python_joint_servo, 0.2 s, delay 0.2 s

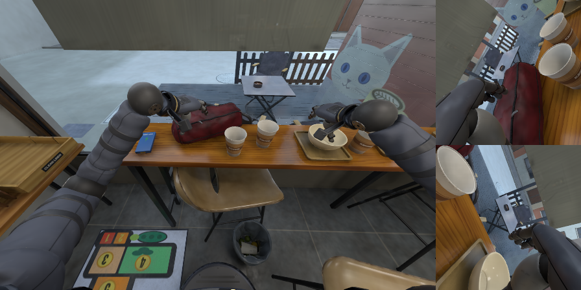R joints 44 66 -29 117 40 -75 14, 569 -390 1153, 31 -40 -86, 94 27 21, 96, tips 15 -12 123, 21 105 124, 4 106 126, -13 107 122, -28 105 102. L joints 56 27 -36 115 42 -88 8, 572 89 1175, 36 3 -93, -71 66 -25, 96, tips 15 12 123, 21 -106 124, 4 -106 125, -13 -107 122, -28 -104 102. Torso joints 780. Base. Head 0 45. Camera 131 1 1494, 71 0 -71, 0 -100 0
right.servo_j([0.765, 1.155, -0.507, 2.047, 0.702, -1.309, 0.247])
right.gripper.move(0.096)
right.move_thumb(0.015, -0.012, 0.123)
right.move_index(0.021, 0.105, 0.124)
right.move_middle(0.004, 0.106, 0.126)
right.move_ring(-0.013, 0.107, 0.122)
right.move_little(-0.028, 0.105, 0.102)
left.servo_j([0.976, 0.470, -0.620, 2.014, 0.727, -1.527, 0.144])
left.gripper.move(0.096)
left.move_thumb(0.015, 0.012, 0.123)
left.move_index(0.021, -0.106, 0.124)
left.move_middle(0.004, -0.106, 0.125)
left.move_ring(-0.013, -0.107, 0.122)
left.move_little(-0.028, -0.104, 0.102)
torso.move(0.780)
base.move(0.000, 0.000, 0.000)
head.move(0.001, 0.785)

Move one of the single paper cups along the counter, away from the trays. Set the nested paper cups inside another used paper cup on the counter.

right.servo_j([0.692, 1.257, -0.561, 1.963, 0.544, -1.206, 0.100])
left.servo_j([1.095, 0.300, -0.782, 1.851, 0.763, -1.515, -0.038])
left.move_middle(0.004, -0.107, 0.125)
left.move_ring(-0.013, -0.106, 0.121)
